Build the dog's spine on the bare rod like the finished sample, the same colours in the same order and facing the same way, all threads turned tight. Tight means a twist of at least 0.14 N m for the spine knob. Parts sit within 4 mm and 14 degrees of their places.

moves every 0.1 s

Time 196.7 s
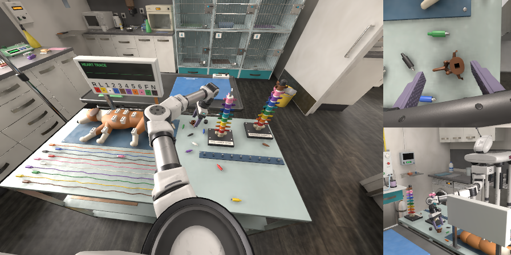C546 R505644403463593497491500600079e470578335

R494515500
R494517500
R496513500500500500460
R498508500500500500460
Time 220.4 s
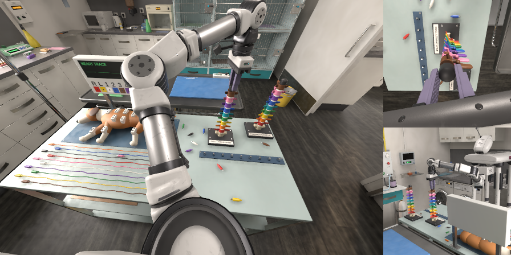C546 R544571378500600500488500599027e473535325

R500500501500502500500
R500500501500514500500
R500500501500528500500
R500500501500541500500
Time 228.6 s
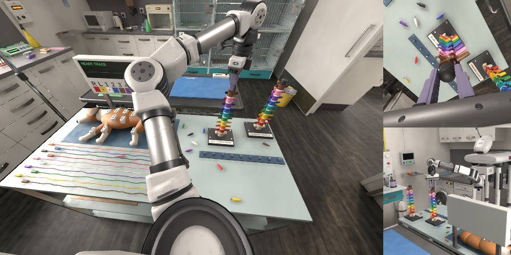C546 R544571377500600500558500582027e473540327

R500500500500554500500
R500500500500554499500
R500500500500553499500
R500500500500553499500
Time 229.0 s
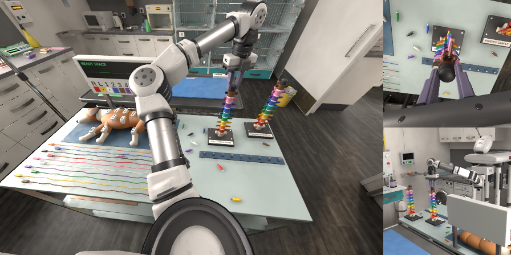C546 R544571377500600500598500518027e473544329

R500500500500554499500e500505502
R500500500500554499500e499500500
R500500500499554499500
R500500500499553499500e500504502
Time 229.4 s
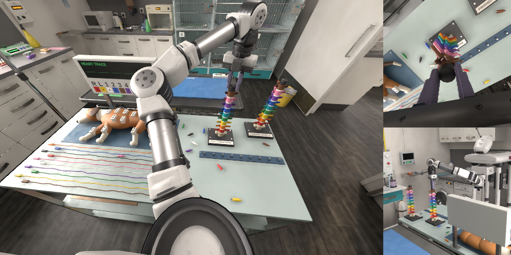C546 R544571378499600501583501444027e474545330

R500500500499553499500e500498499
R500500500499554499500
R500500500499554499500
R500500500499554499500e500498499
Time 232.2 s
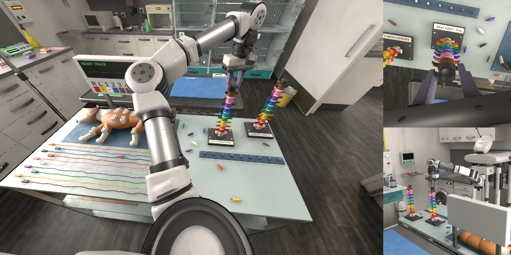C546 R544571378500600500407500463037e473540327

R500499500499447500500
R500500500500447500500
R500500500500447500500e500494497
R500500500500447500500
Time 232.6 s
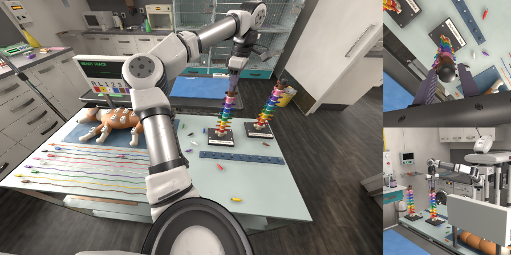C546 R544571378500600500459500409037e473536325

R500500500500446500500e500501501
R500500500500446501500e500503501
R500500500500447501500
R500500500500447500500e499500500
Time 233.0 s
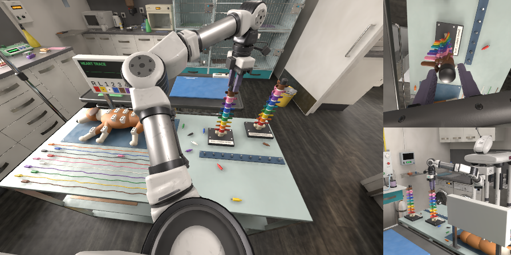C546 R544571377500600500535500406037e474535325

R500499500500446500500
R500501500500446500500e499502501
R500500500500446501500e500502501
R500500500500447501500e500501500
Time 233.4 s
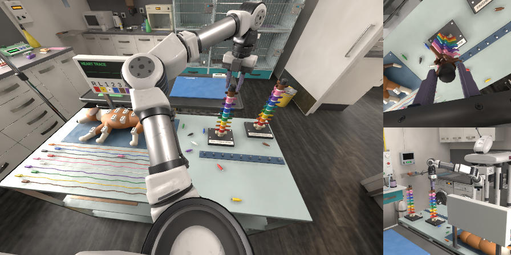C546 R544571377500600500591500458037e473536325

R500500500500447500500e500502501
R500500500500446500500
R500500500500446500500e500499500
R500499500500447501500e501500501
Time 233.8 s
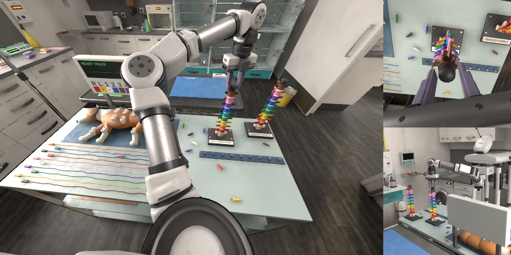C546 R544571377500600500594500533037e473535325

R500500500500447501500e500500500
R500500500500446501500e500502501
R500500500500446500500
R500501500500447500500e499503501
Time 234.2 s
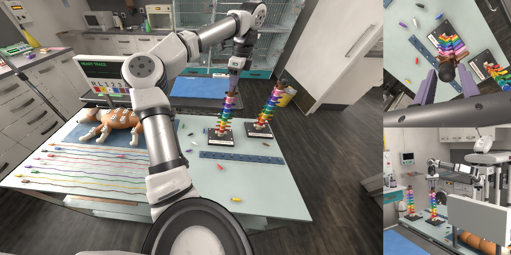C546 R544571378500600500544500590037e473536325

R499500500500448500500
R500500500500456500500e501498499
R500499500500467501500
R500500500500482501500
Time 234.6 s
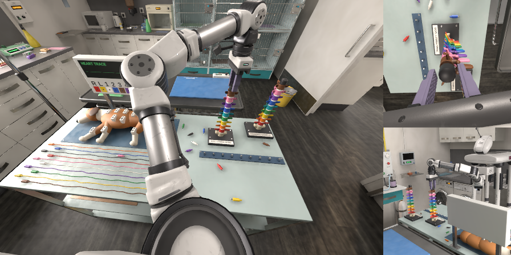C546 R544571378500600500488500599037e473535324

R500500500500494500500
hold
R500500500500500500463
hold
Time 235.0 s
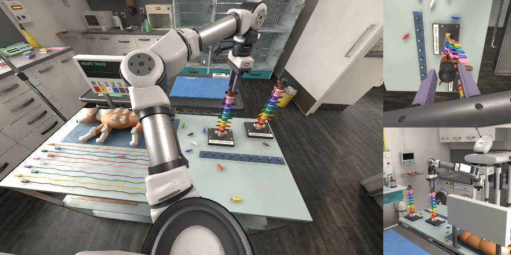C546 R544571378500600500486500599037e473534324

hold
hold
hold
hold
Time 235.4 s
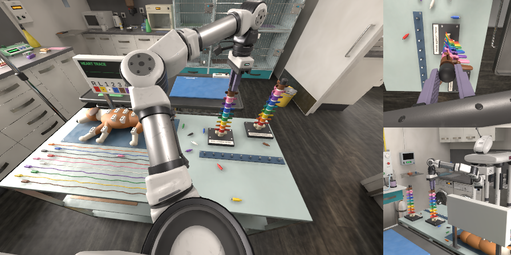C546 R544571378500600500486500599027e474534324

R500500500500503500500
R500500500500515500500
R500500500500529499500
R500500500500541499500
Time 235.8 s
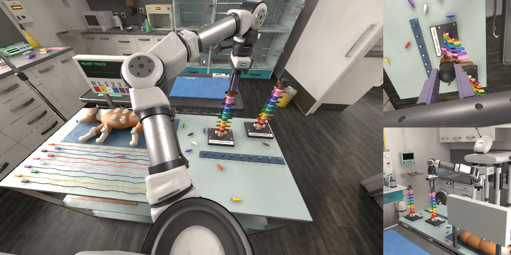C546 R544571377500600500514500599027e473535325

R500500500500549500500
R500500500500553500500
R500500500500553499500
R500500500500553499500
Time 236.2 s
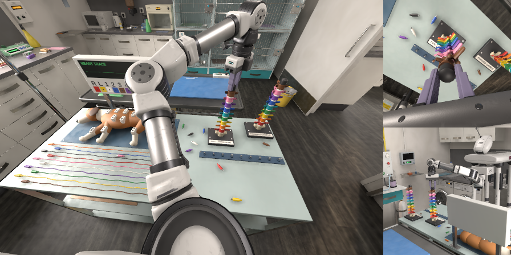C546 R544571378500600501578500562027e473540327

R500500500500554500500
R500500500500554500500
R500500500499553499500
R500500500499553499500
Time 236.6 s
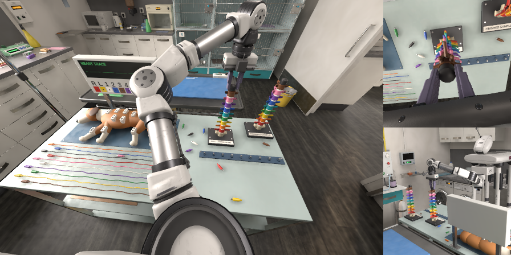C546 R544571378500600500599500490027e473544329

R500500500500554499500e500501501
R500500500500554499500
R500500500500553499500
R500500500500553499500e499498499
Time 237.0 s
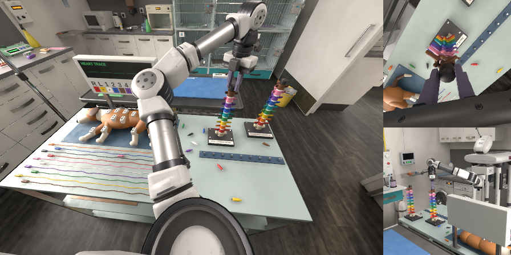C546 R544571377500600500564500423027e474546330

R500500500499554499500
R500501500499554499500
R500501500499554499500e499500500
R500501500499553499500e499495498
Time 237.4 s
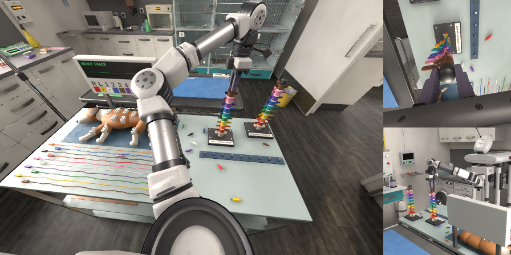C546 R544572377500600500491501400027e474546330

R500501500499553500500
R499501500499554500500e501504502
R500501500499554500500e500498499
R500501500500553500500
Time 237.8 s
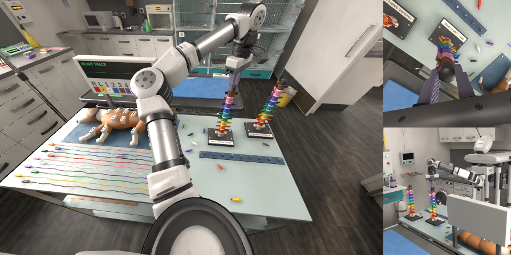C546 R544572378500600500424500435027e473545330

R500501500500553500500
R500501500499554500500e501498499
R500501500500554500500
R500501500500554500500
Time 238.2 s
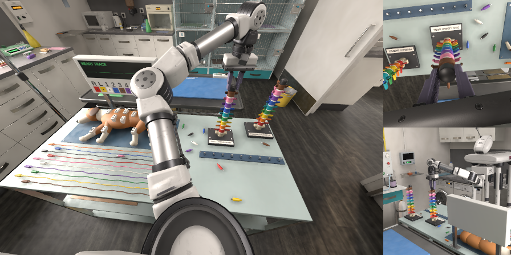C546 R544571378500600500400500507027e473545330

R500501500500552500500
R500501500500544500500
R500501500500533500510
R500501500500518500500
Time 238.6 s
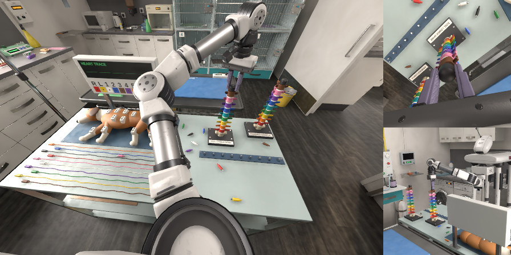C546 R544571377500600500420500560027e474548331

hold
hold
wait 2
R500499500
hold
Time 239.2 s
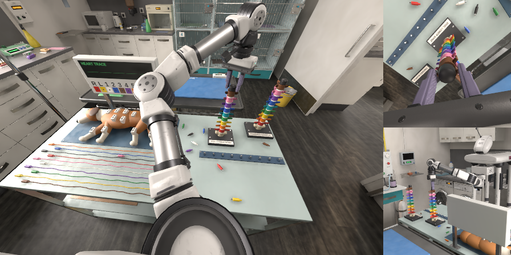C546 R544572377500600500421500562037e474549331

hold
hold
R500500500500486500500
R500500500500471500500
R500500500500458500500
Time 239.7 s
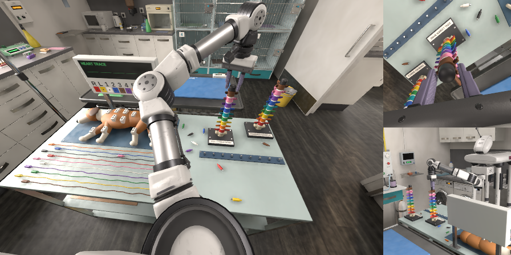C546 R544572377500600500411500545037e474548331

R500500500500451500500
R500500500500447500500e498487494
R500500500500446500500
R500500500500446500500
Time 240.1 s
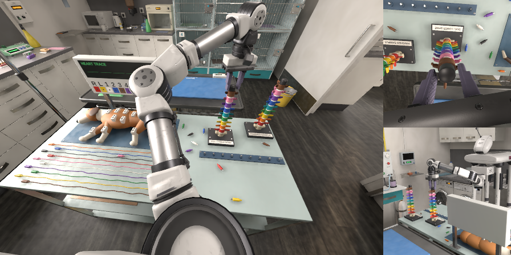C546 R544572377500600500404500472037e473543329

R500500500500447500500
R500500500500447500500
R500500500500447500500
R500500500500447500500
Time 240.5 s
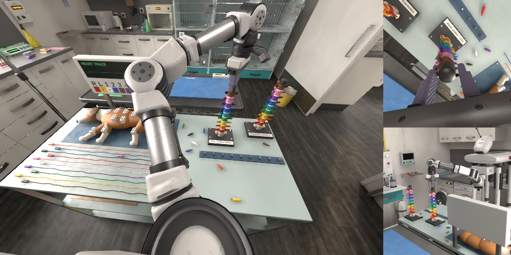C546 R544572377500600500450500413037e473539326

R500500500500446500500
R500500500500446500500e500497498
R500500500500447500500
R500500500500447500500e500498499
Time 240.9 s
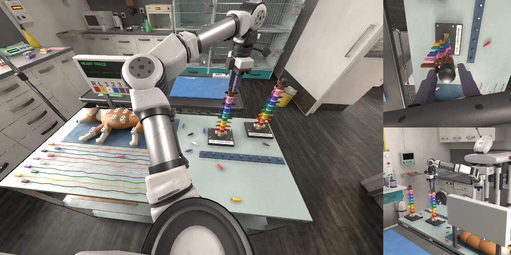C546 R544572378500600500525500403037e473536325

R500499500500446500500e500501501
R500500500500446500500
R500501500500447500500e500502502
R500500500500447501500
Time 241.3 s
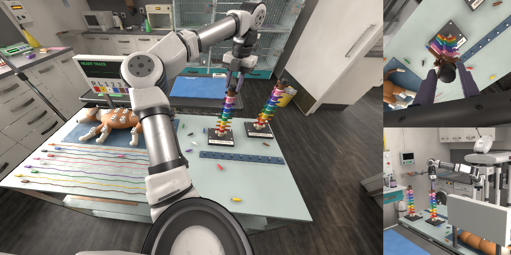C546 R544572378500600500586500449037e473536325

R500500500500447501500e501499500
R500500500500446500500e500502501
R500500500500448500500
R499500500500456500500e500498499
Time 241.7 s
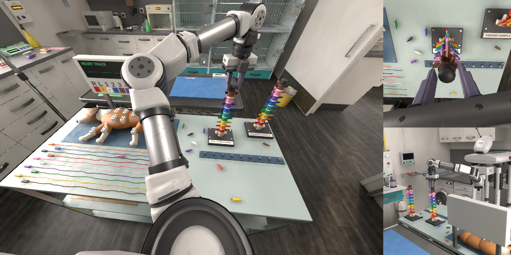C546 R544572378500600500597500523037e473535325

R500499500500467500500e499505503
R500500500500482500500
hold
hold
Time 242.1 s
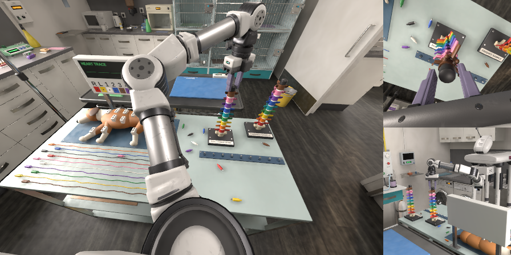C546 R544572378500600500586500552037e473537325

R500500499500500500463
R500500500
hold
hold
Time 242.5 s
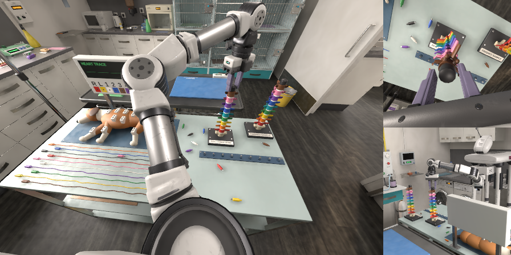C546 R544572378500600500586500552037e473537325

hold
hold
R500500500500503500500
R500500500500514500500
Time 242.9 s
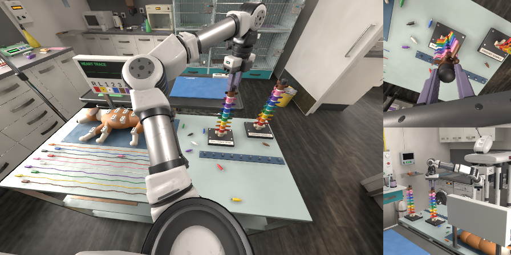C546 R544572378500600500586500550027e473537325

R500500500500527500500
R500500500500539500500
R500500500500547499500
R500500500500550499500
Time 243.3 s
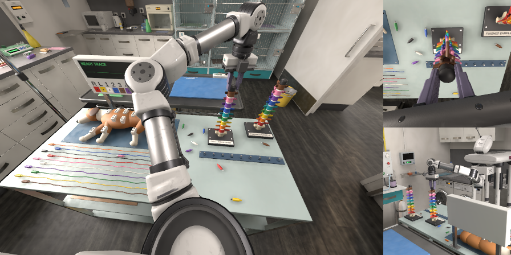C546 R544572378500600500600500501027e473540327

R500500500500551500500
R500500500500551499500
R500500500500551499500
R500500500500551499500
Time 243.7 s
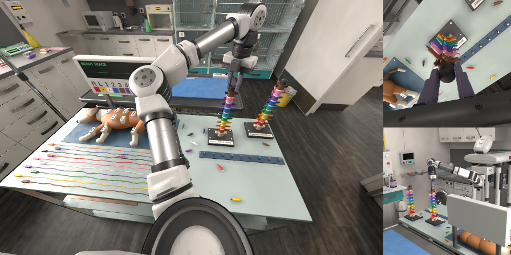C546 R544572378500600500575501433027e473544329

R500500500499551499500e500503501
R500500500499551499500
R499500500499551499500
R499500500499551500500e500503501
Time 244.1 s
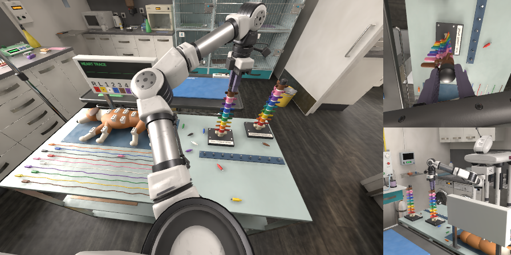C546 R544572378500600500510500401027e473546330

R500500500499550499500e499495497
R500500500499550499500
R499501500499551500500
R499501500500551500500e500497499
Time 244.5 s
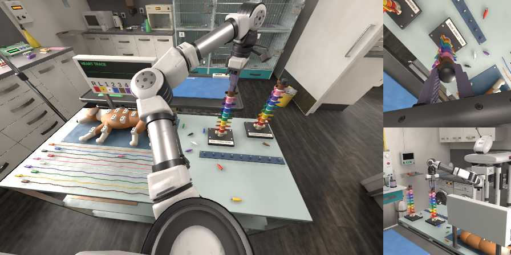C546 R544572377500600500441500419027e473546330

R499501500500551500500
R500501500500548500500
R500501500499544500500e501503502
R500501500500538500500e500494498
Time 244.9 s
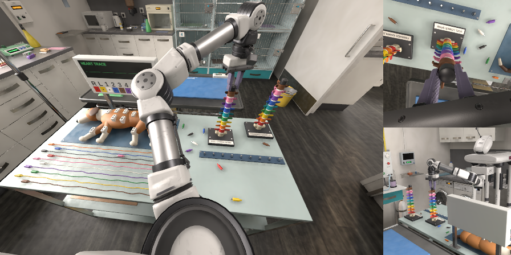C546 R544572377500600500403500476027e474546330

R500501500500531500500
R499501500500525500500e500498499
R500501500500519500500
R500501500500511500500
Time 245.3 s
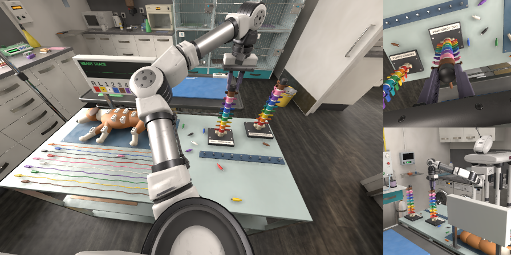C546 R544572377500600500401500513026e473545329

hold
hold
R500500500500500500516
hold
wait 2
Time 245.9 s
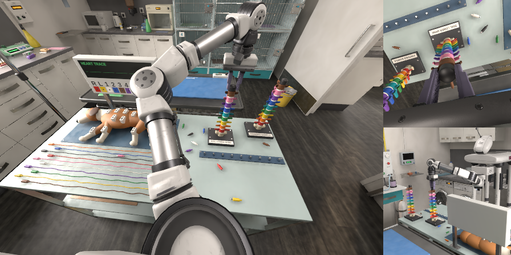C546 R544572377500600500401500516030e473545329

hold
hold
R500499500
R500494500
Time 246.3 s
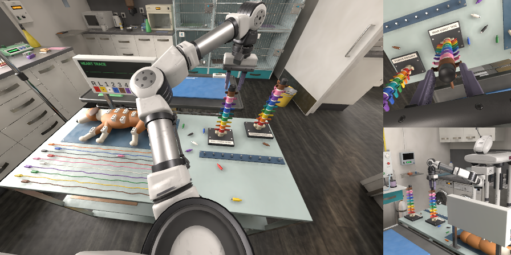C546 R544571377500600500401500516042e473545329

R500487499
R498479494
R496477488500500500528
R491481475
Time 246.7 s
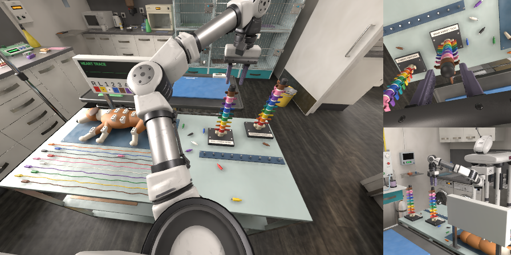C546 R543563374500600500401500516042e474541328

R487487463
R485494454
R484498451
R485501454
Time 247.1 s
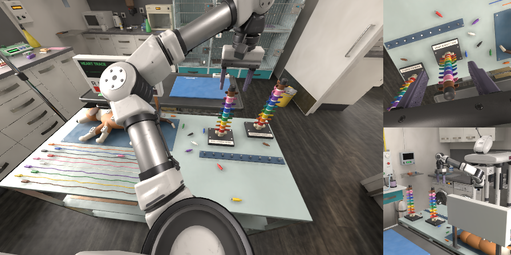C546 R536560355500600501401500516070e462539322

R486501460
R490501470
R494500479
R497500490
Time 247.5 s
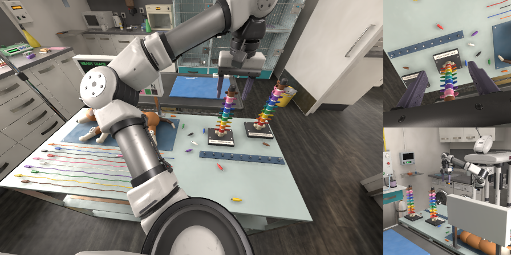C546 R532561344500600500401500516070e454540317

hold
hold
hold
hold
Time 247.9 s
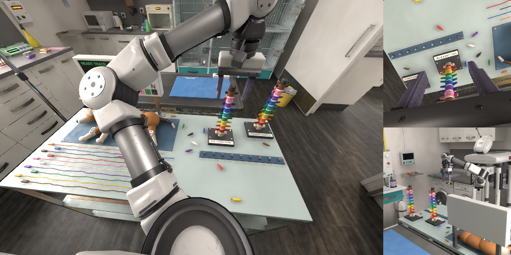C546 R532561343500600500401500516070e454540317

hold
hold
hold
hold
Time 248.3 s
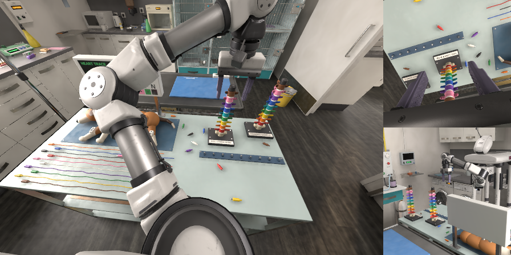C546 R532561343500600500401500516070e454540317

hold
hold
hold
hold
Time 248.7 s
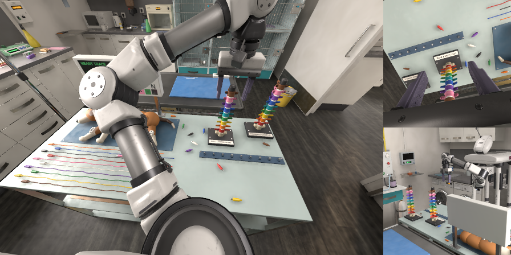C546 R532561344500600500401500516070e454540317

done
